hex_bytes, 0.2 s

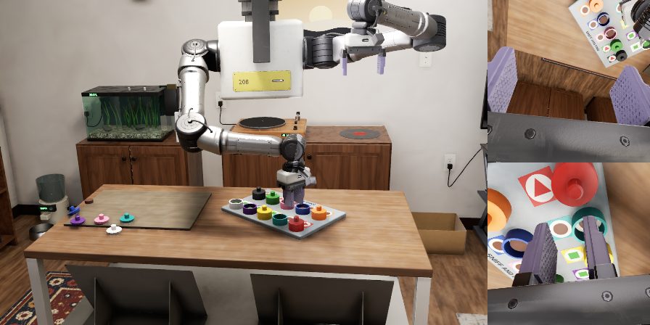R 136 602 1508, 0 100 0, -81 0 -59, 29. L 335 203 1505, 0 100 0, -100 0 0, 94. Base. Camera 705, -1 30 95, 100 3 0

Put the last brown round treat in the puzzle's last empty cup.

800800800800800800B1A8008008008008008000007D26CC8AE
